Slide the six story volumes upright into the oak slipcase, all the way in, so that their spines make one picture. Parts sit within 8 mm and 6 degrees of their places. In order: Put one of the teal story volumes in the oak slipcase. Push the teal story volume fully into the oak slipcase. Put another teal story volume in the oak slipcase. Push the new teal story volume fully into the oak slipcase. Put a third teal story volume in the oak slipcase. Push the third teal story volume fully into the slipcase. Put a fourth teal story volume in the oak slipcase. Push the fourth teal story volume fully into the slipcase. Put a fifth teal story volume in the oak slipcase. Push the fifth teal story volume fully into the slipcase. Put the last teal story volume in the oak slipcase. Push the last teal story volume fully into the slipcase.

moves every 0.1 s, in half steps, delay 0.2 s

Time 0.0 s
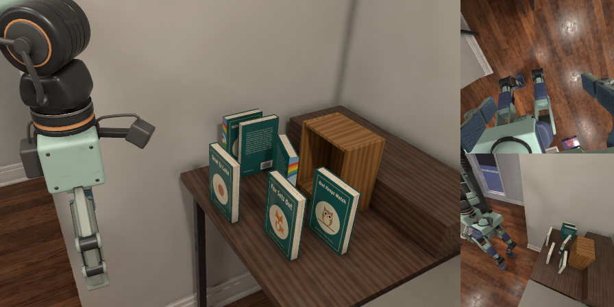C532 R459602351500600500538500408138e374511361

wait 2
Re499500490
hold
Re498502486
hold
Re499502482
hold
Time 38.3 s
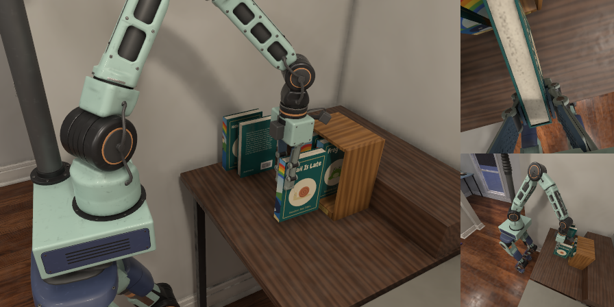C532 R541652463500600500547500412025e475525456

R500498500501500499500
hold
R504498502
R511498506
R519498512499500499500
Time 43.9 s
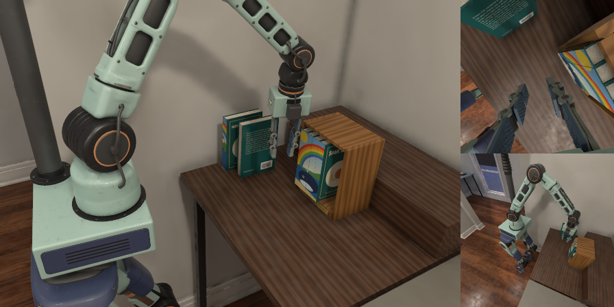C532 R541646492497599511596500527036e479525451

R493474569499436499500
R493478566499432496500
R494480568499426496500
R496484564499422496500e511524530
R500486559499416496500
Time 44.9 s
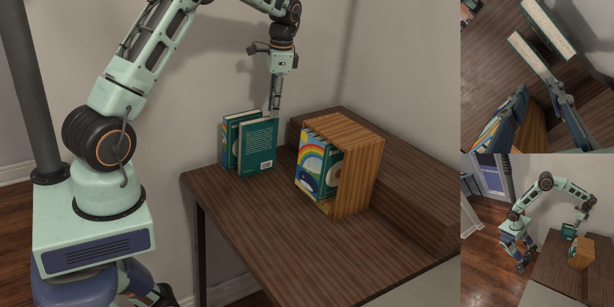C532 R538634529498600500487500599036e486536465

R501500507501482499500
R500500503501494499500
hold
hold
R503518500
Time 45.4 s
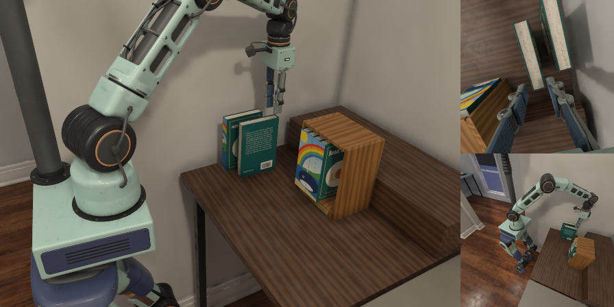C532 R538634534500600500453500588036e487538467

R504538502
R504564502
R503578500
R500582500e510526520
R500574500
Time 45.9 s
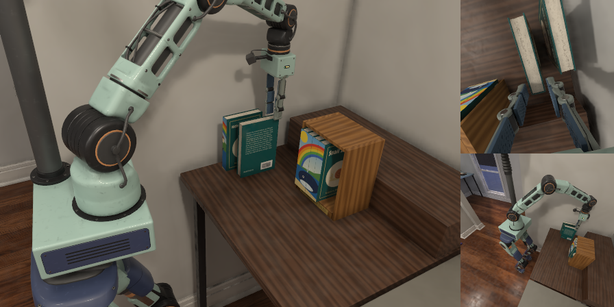C532 R539641535500600500453500588036e489541468

R500552500
R499532499
R500512500
hold
R500500500
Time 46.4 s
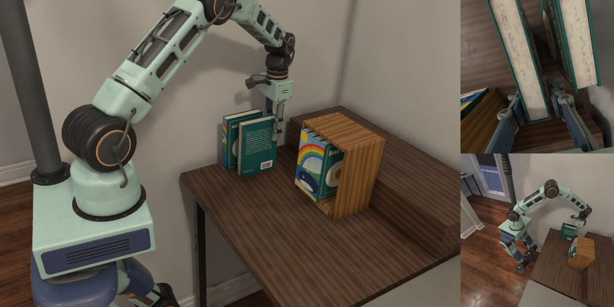C532 R539658535500600500453500588036e492547472

hold
R500500500500500500465
hold
hold
hold
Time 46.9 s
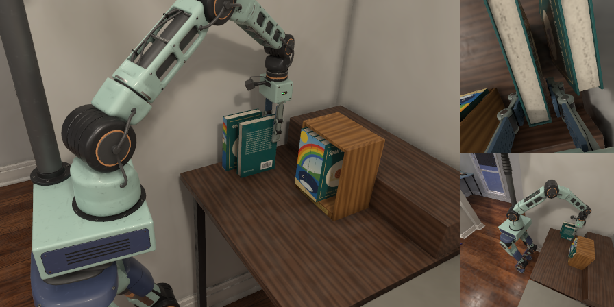C532 R539659535500600500453500588035e492547472

hold
hold
R500498500
R500490500
R501480499500502500500
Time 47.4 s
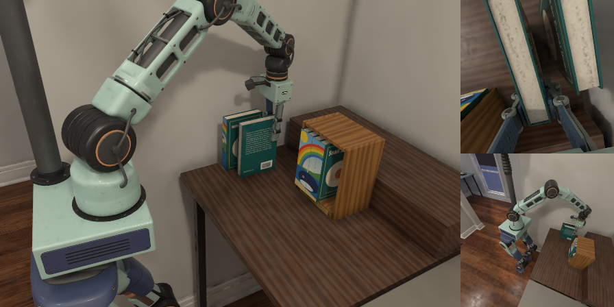C532 R539659535500600500453500588025e492547472

R502470485500510500500
R504468466500522500500
R507476442499538501500
R510486428499548501500
R509494430500550503500
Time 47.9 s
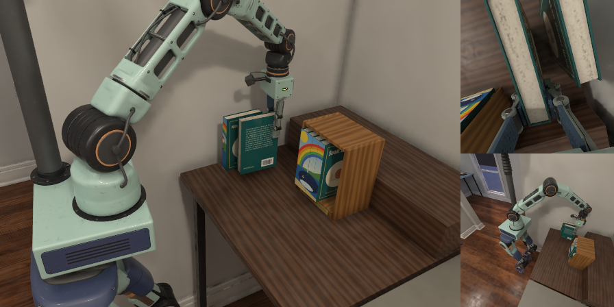C532 R539654531501600501461500592025e490543469

R503494438499552501500
R500496438497558503500
R497498432497568503500e477476486
R498498423499580501500
R495496421499590501500
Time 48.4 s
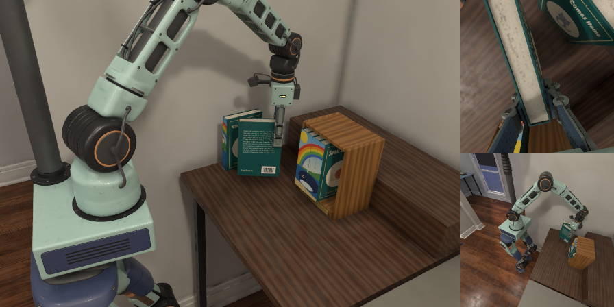C532 R541652512500600500515500599025e485533461

R493496412499602501500
R491498408497610503500
R490498409497612503500
R491498416499606501500e475482488
R491498419499606501500e476484489
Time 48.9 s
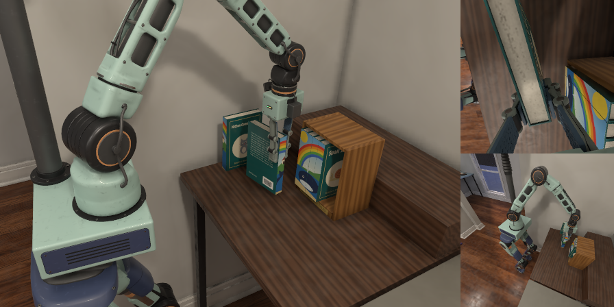C532 R539652491501600500583500556025e479527456

R494498422500606503500e484488488
R499498431501600501500e489492491
R503498441500592500500
R506498454499580501500
R510498466500568500500
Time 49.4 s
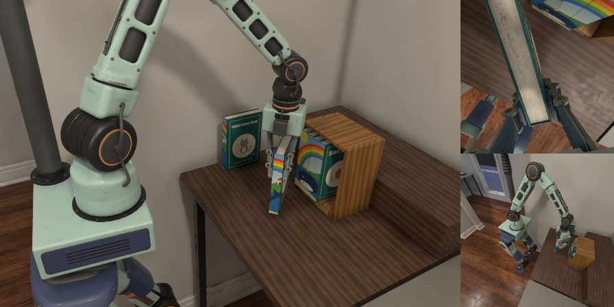C532 R538652469500600500592500462025e474523453

R515498478500554500500
R515498489500540500500
R514498498501526499500
R508498500502516496500
hold
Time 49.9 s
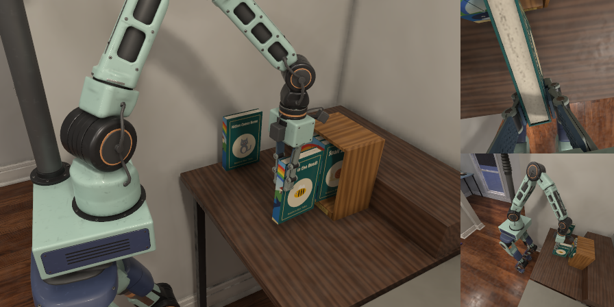C532 R540652461498600499555500416025e475524454

R500498500501502499500
hold
hold
R507498505
R515498511500500497500
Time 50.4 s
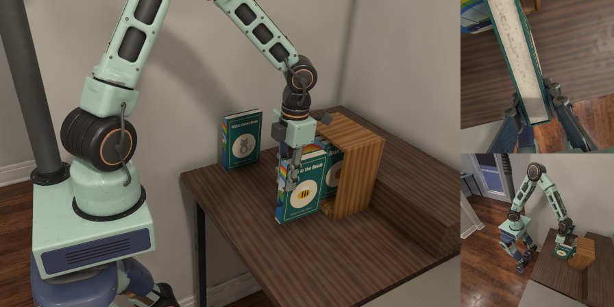C532 R542652461499600500548500412025e475525455

R526498517
R534498520
R539498522
R540498523
R547496528e524526524
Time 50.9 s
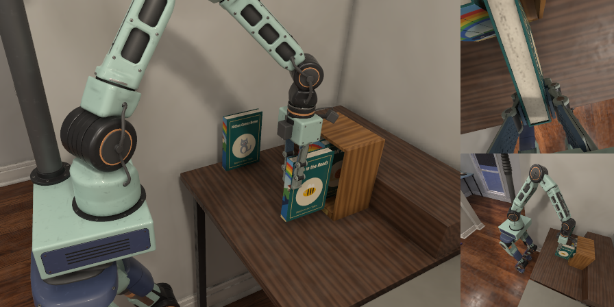C532 R547652464500600500548500412025e478527457

R556500535
R554500538
R547498536502500496500
R533500530
R520500522
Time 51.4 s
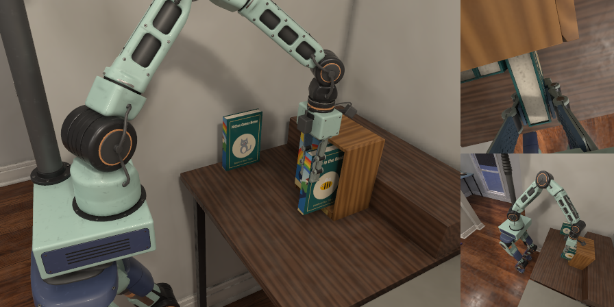C532 R560652472499600500548500412025e486535463

hold
R504498507
hold
R498498504
R497500503500498500513
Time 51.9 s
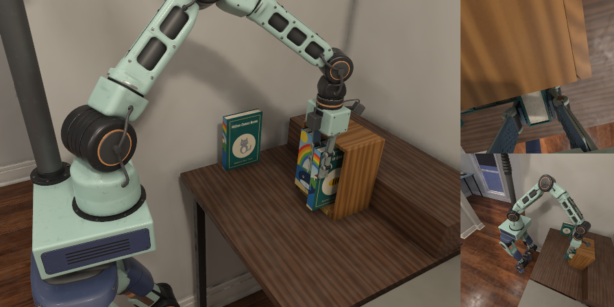C532 R565653476501600500548500412025e489538465

hold
R499502501500500500500
hold
R497502497
R486510491505500493500
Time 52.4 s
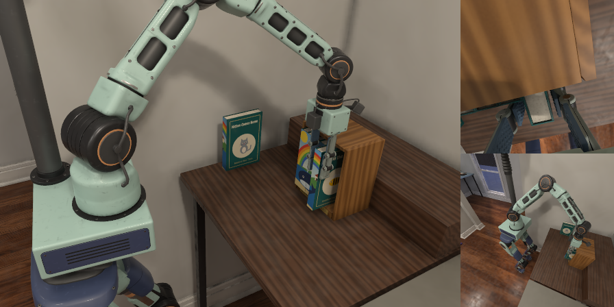C532 R565653477500600500548500413039e489538465

R474522483509500483500
R464532476512500478500
R462536470514500477500
R480528464509500483500
R506516462
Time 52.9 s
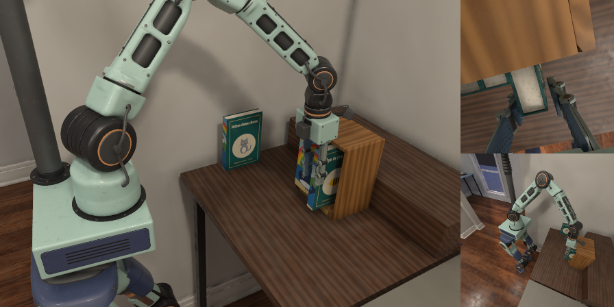C532 R560657474510599506548500412039e485533461

R530508483
R538504506500500500500
R539500519
R539498522
R532500517
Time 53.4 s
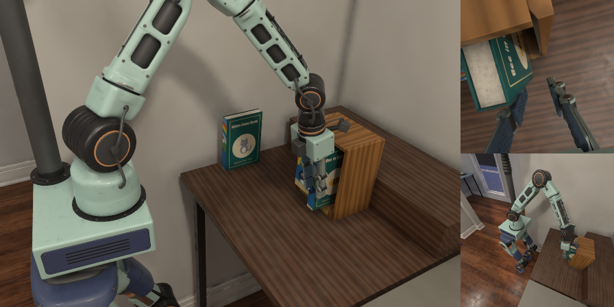C532 R563662468518598510548500413039e488532456

R519500512
R508500506
hold
hold
R496496498500500500514
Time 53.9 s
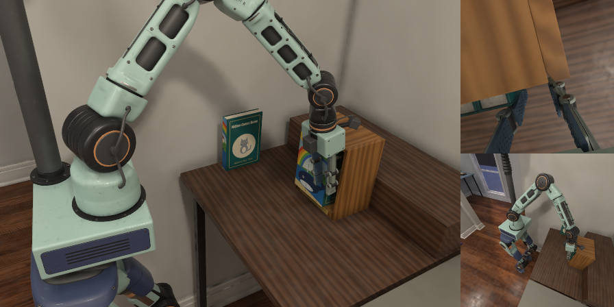C532 R569662472518598510548500413039e490535458

R489490497
R479482498e477484502
R467478503
R449472527499500501500
R433468551497500506500
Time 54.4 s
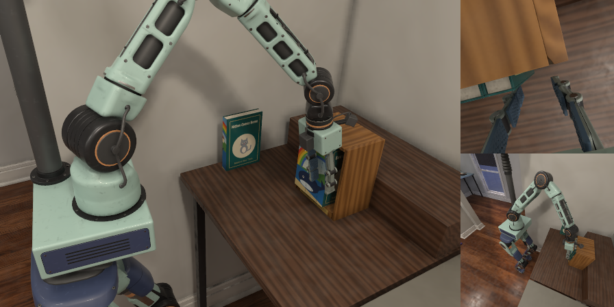C532 R566659471518598510548500413053e488533458

R423466570495500507500
R422468574495500510500
R420466576494500511500
R422464577494500511500
R414464584494500511500e445496520
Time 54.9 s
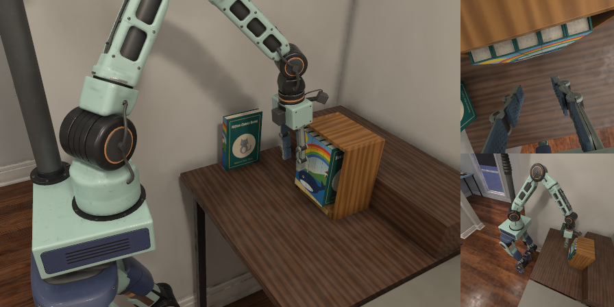C532 R547650487513599507548500412053e473527462

R410462591495498510500e447498519
R410464588495498510500e454498518
R414466587495500510500e461502517
R421472580497500508500e468506518
R427476575497500506500
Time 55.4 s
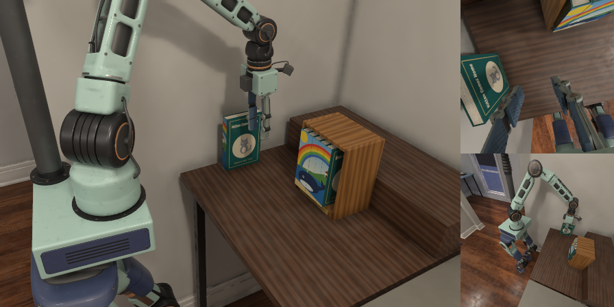C532 R524640510504600502549500413053e458525466

R435480568498500504500
R444484560
R460490545
R475494529
R489498515
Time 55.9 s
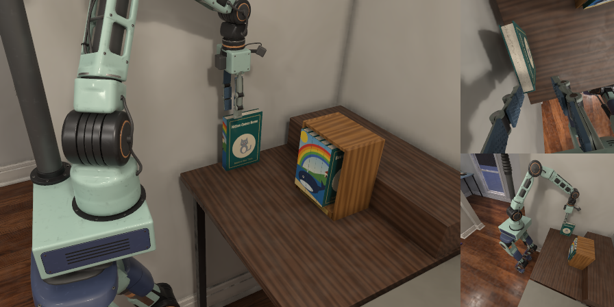C532 R505634530501600500549499413053e450527472

hold
hold
hold
R500518500
R500540500
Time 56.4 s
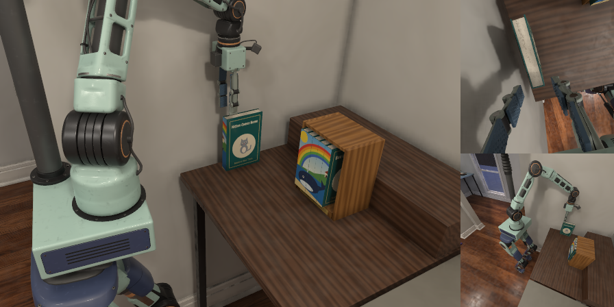C532 R504634532501600500549500413053e449527472

R501564501
R501578501
R501580501
R500572500
R500554500e506524524
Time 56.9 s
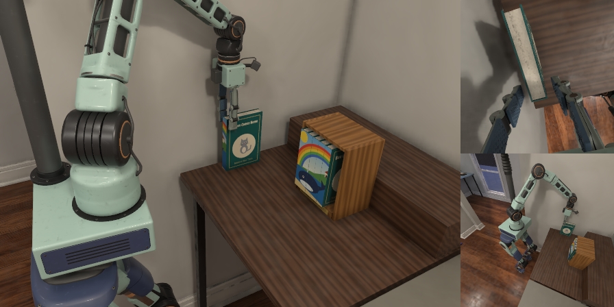C532 R504648532500600500549500413053e451531477

R500532500e502516517
R501514499500500500500e501506507
Re503502503
hold
hold
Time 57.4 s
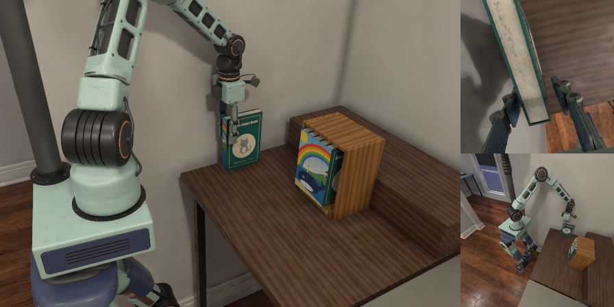C532 R504659532500600500549500413053e453536483

hold
R500500500500500500460
R500500500500500500460
R500500500500500500460
R500500500500500500460
R500500500500500500468
hold
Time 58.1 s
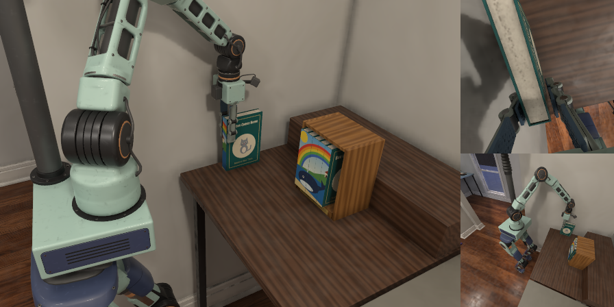C532 R504659532500600500549500413026e453536483

hold
hold
R500498500
R500484500
R502472493
R516470467
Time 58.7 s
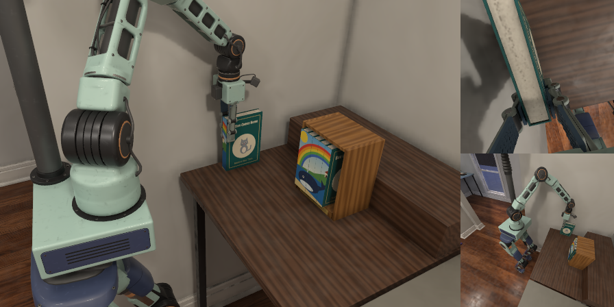C532 R504659532500600500549500413025e453536483

R530476438
R537484425
R537492425
R542496416
R553496400e523480466
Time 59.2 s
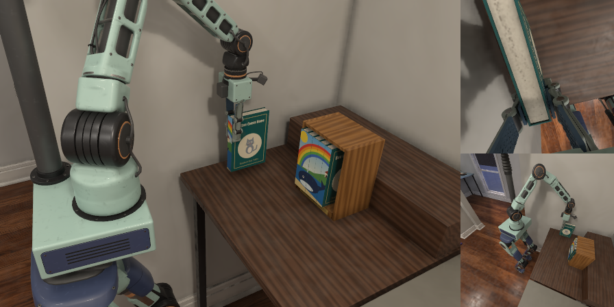C532 R510653519500600500549500413025e456529473

R562496381e530482459
R568498367e537482455
R568496367e539486456
R567496374e540492461
R566498380e543498467
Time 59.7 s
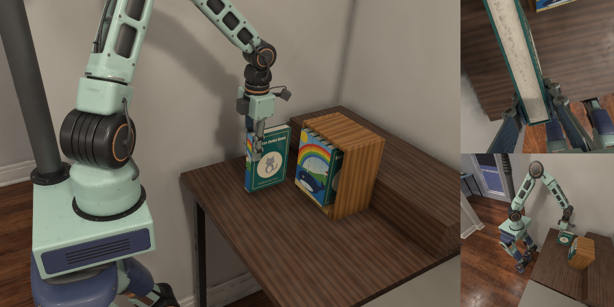C532 R526653488499600500549501413025e465524462

R566496385e545502469
R555496409e539504478
R542498440500502497500e529506487
R527498467e519508494
R515498484
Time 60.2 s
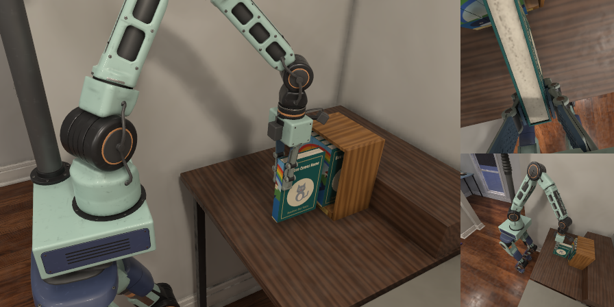C532 R541652460499600500549501413025e475524455

hold
hold
hold
R507498505
R514498509
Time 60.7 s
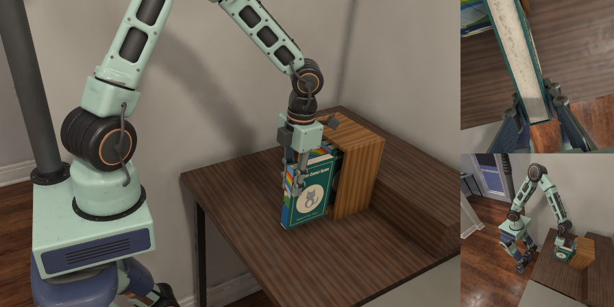C532 R545653456500600500548500412025e477525455

R518498511
R518498511
R514498512
R511498515
R513496515
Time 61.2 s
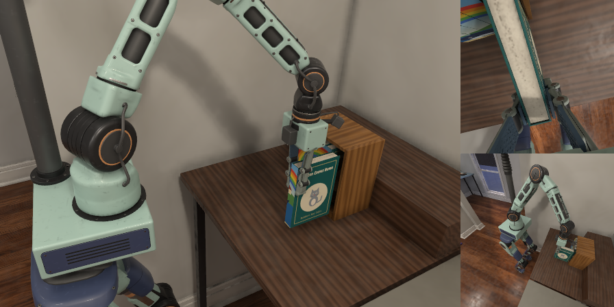C532 R548653458500600500548500412025e480527456

R519496515
R529498517
R539498522
R544498525
R548498526502500496500
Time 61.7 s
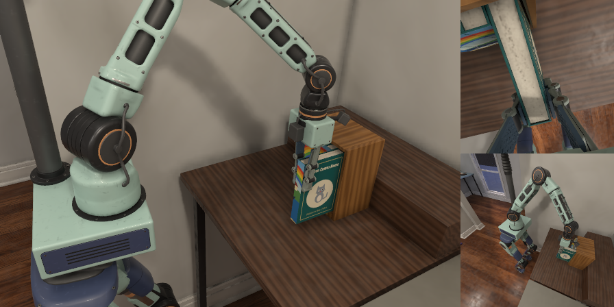C532 R553652462499600500548500412025e482530458

R548498526
R544498525
R536498519
R522500512
R511500506
